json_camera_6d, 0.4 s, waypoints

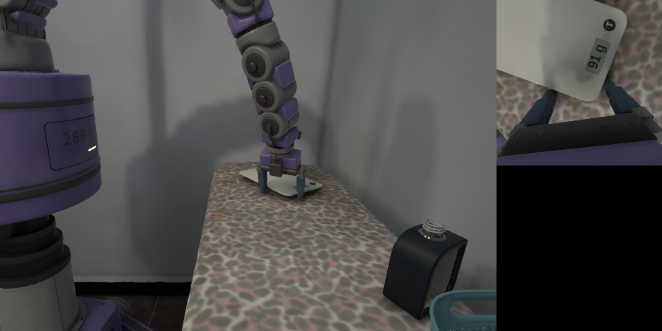R 92 68 807, 9 83 55, 92 14 -37, 94. Camera 1044, 5 -96 -29
{"arm": {"position": [0.092, 0.068, 0.807], "rotation": [0.383, -0.540, 0.749, 0.919, 0.144, -0.366], "gripper": 0.094}}

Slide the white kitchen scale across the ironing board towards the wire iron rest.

{"arm": {"position": [0.092, 0.068, 0.808], "rotation": [0.385, -0.535, 0.752, 0.919, 0.150, -0.365], "gripper": 0.094}}
